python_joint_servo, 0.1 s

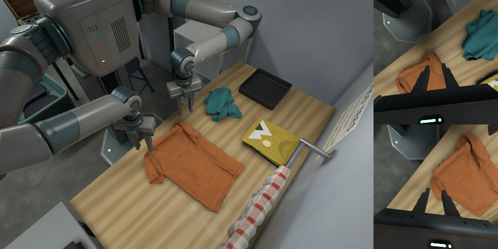R joints 100 40 -113 134 -99 73 -29, 442 -168 909, 5 0 -100, 83 56 4, 40. L joints 84 28 -93 130 79 -89 75, 441 73 909, 5 -1 -100, 44 90 1, 39. Torso joints 707. Base. Camera 825 -340 1608, -39 43 -82, 74 67 0
right.servo_j([1.748, 0.691, -1.970, 2.347, -1.731, 1.277, -0.504])
right.gripper.move(0.040)
left.servo_j([1.469, 0.492, -1.625, 2.263, 1.382, -1.547, 1.316])
left.gripper.move(0.039)
torso.move(0.707)
base.move(0.000, 0.000, 0.000)

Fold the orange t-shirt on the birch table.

right.servo_j([1.743, 0.691, -1.959, 2.288, -1.706, 1.268, -0.530])
left.servo_j([1.463, 0.501, -1.609, 2.211, 1.388, -1.539, 1.356])
